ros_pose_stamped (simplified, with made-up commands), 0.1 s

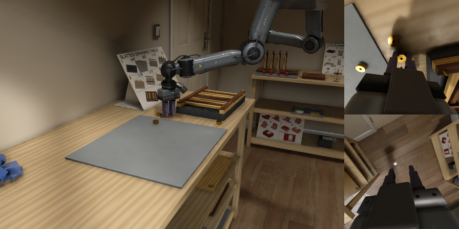R 408 -378 144, 29 -20 -94, -10 -98 18, 40. L 394 502 16, 0 0 -100, -28 -96 0, 25. Base. Camera -403 1560 469, 56 -76 -32, -80 -59 0
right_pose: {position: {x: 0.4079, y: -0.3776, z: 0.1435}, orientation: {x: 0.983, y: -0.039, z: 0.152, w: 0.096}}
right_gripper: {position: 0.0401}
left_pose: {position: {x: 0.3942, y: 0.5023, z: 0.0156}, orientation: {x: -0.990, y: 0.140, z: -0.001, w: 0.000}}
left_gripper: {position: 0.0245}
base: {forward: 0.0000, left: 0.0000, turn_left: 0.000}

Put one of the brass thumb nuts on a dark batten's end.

left_pose: {position: {x: 0.3942, y: 0.5023, z: 0.0186}, orientation: {x: -0.990, y: 0.140, z: -0.001, w: 0.000}}
left_gripper: {position: 0.0000}
base: {forward: -0.0001, left: 0.0002, turn_left: 0.000}
